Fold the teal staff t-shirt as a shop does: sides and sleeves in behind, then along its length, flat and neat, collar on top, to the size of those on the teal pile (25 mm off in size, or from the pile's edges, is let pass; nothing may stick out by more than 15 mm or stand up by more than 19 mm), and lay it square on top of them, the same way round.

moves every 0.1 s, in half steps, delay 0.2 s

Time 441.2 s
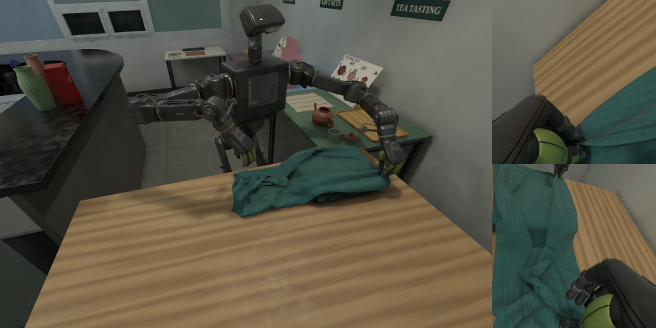C539 R493625418494598518590513459025t515527624i521567626m504566625r488567621l472569609e402584440 L634651420500600500475500597000t515462625i520448626m504450626r488453622l472451610e632604520

hold
Lt502477491
Lt501486494i500507497m500500498r499494501l499495501
Lt500503498i501491500m500490499r499485501l498487501
Lt500515500i501481500m500484500r499477500l500479500
Lt500518500m501480500r500482499l501482499
Li500487499m500487500r501490499
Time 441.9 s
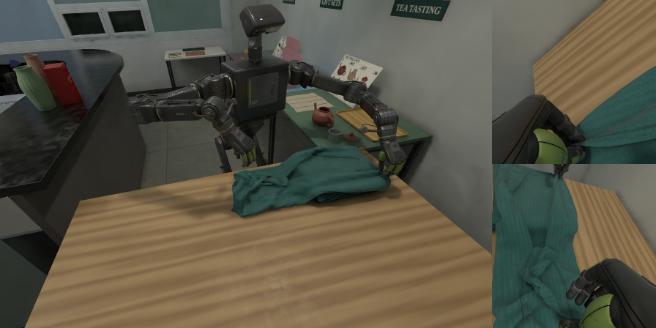C539 R493625418494598518590513459025t515527624i521567626m504566625r488567621l472569609e402584440 L634651420500600500475500597003t515462624i521444626m504444625r487443623l471442611e632604520

Lt500505500r501496499l501494499
Li500498500m500499500
hold
hold
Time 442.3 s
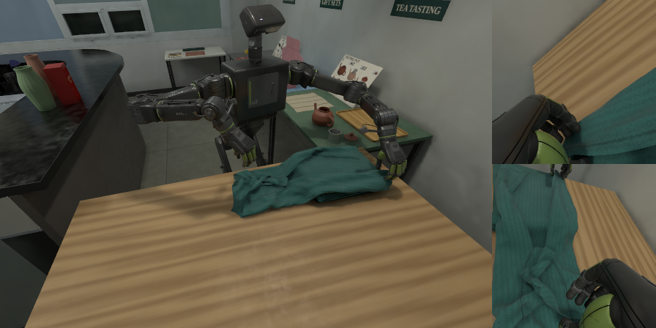C539 R493625418494598518590513459025t515527624i521567626m504566625r488567621l472569609e402584440 L634651420500600500475500597036t515479624i521428625m504428625r488429621l472426609e632604520

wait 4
L498484502502500502500
L497468505504500501500
L494458509506500501500
L490456514508502501500
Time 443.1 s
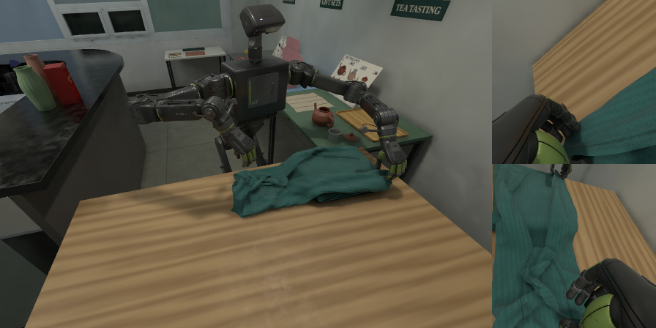C539 R493625418494598518590513459025t515527624i521567626m504566625r488567621l472569609e402584440 L634649420499600501475498597035t515478625i521428626m504428625r488428621l472425609e632603519

L484458523509506503500
L477460532509510503500
L474462537509510503500
L472462537506510501500e509478517
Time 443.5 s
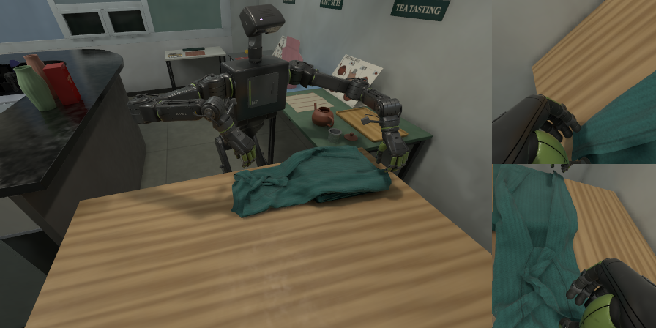C539 R493625418494598518590513459025t515527624i521567626m504566625r488567621l472569609e402584440 L631640424498600507478492597035t515478625i521428626m504428625r488428621l472425609e633599520

L474468537506510501500
L476474535504508501500
L479478532504506501500
L483482528502506502500
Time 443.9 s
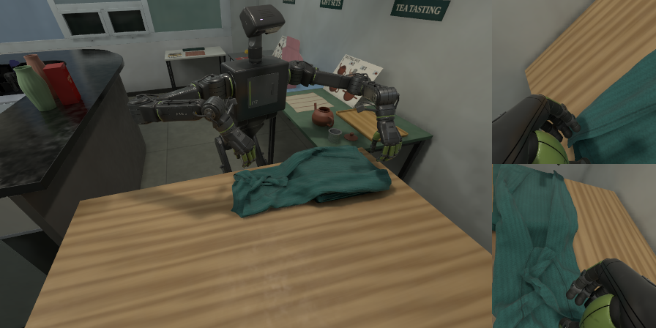C539 R493625418494598518590513459025t515527624i521567626m504566625r488567621l472569609e402584440 L625633432499599512485488598035t515478625i521428626m504428625r488428621l472425609e635595524

L489488516
hold
hold
hold
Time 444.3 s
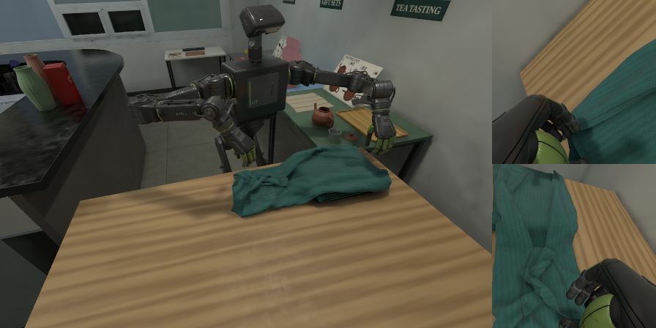C539 R493625418494598518590513459025t515527624i521567626m504566625r488567621l472569609e402584440 L622630436498599513489487598035t515478625i521428626m504428625r488428621l472425609e636594527

L499506492504498499500
L499516482506494501500
L499524474508492501500
L499528472508492501500
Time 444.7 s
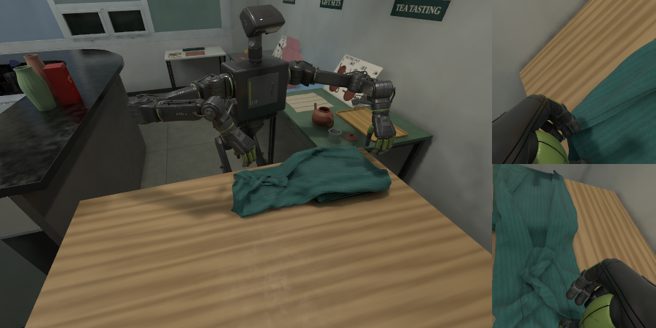C539 R493625418494598518590513459025t515527624i521567626m504566625r488567621l472569609e402584440 L622631435498599515487484598035t515478625i521428626m504428625r488428621l472425609e635595524

L499530472508492501500
L501534473508490501500
L502536475506490501500
L500534480506492501500
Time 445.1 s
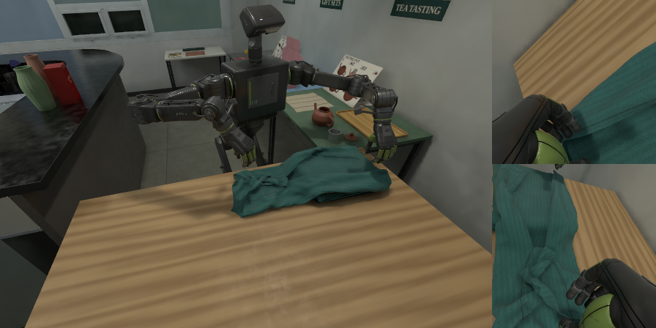C539 R493625418494598518590513459025t515527624i521567626m504566625r488567621l472569609e402584440 L622638428496598522481478596035t515478625i521428626m504428625r488428621l472425609e632597515

L501530484506494501500
L502526487504496501500
L501514494
hold
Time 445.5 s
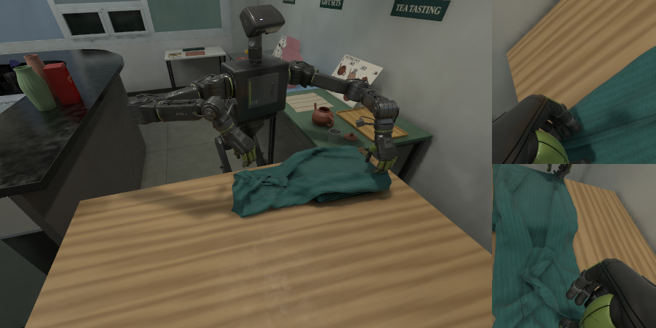C539 R493625418494598518590513459025t515527624i521567626m504566625r488567621l472569609e402584440 L622645424493596527476473593035t515478625i521428626m504428625r488428621l472425609e629599509

hold
L500504502
L500512502
hold
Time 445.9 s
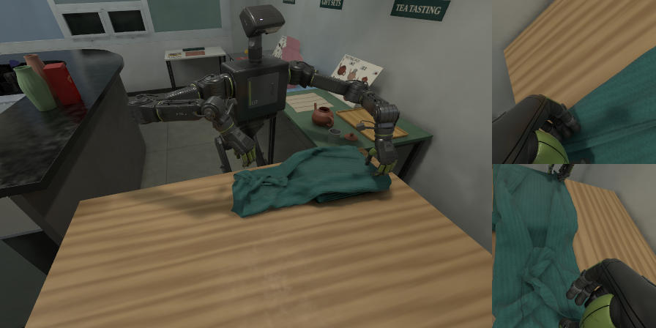C539 R493625418494598518590513459025t515527624i521567626m504566625r488567621l472569609e402584440 L622647423493596527476472593035t515478625i521428626m504428625r488428621l472425609e629600509

L500502502
hold
hold
L500500502
L500502502
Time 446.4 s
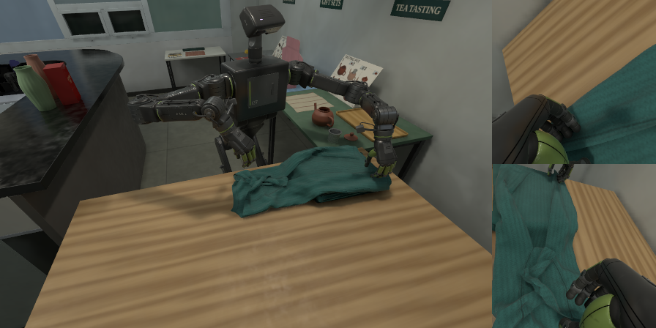C539 R493625418494598518590513459025t515527624i521567626m504566625r488567621l472569609e402584440 L622649423493596527476472593035t515478625i521428626m504428625r488428621l472425609e628601509

hold
L498500502
hold
hold
L500498502
